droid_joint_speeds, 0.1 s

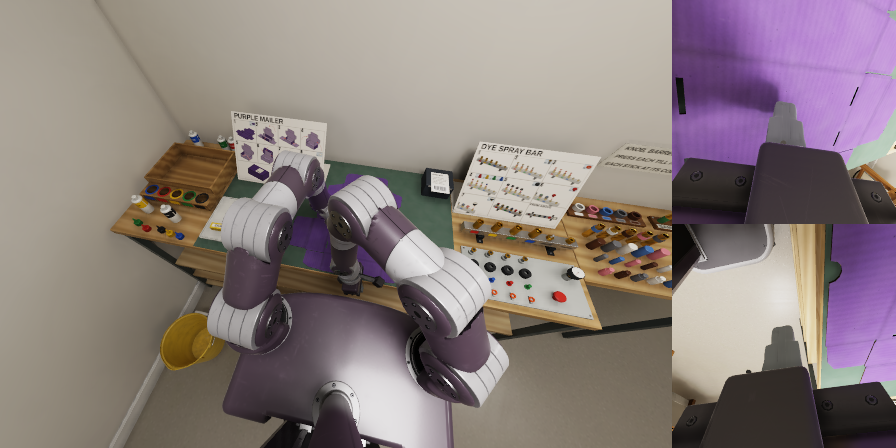R joints -51 39 33 108 -40 15 1, 247 -20 899, 0 -27 -96, 100 0 0, 0. L joints -6 46 41 74 74 28 -63, 481 46 885, 12 -47 -88, 0 -88 47, 0. Torso joints 822. Base. Camera 10 14 1683, 52 10 -85, 19 -98 0

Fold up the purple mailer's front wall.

[0.00, 0.00, 0.00, 0.00, 0.00, 0.00, 0.00, 1.00, -0.01, 0.20, 0.05, -0.21, 0.09, -0.01, -0.09, 1.00, 0.001, 0.000, 0.000, 0.00]
